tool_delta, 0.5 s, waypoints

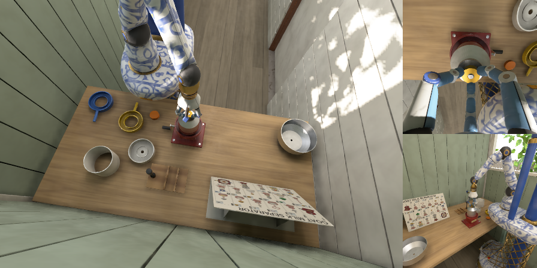R -9 719 401, 0 100 0, -81 0 59, 27, tips 0 -21 146, 21 11 146, -16 12 145. Base. Camera 942, 6 92 39, 100 -6 0

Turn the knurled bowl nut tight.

R499501499500500501506t500496501i503502500m497502501 B500500500
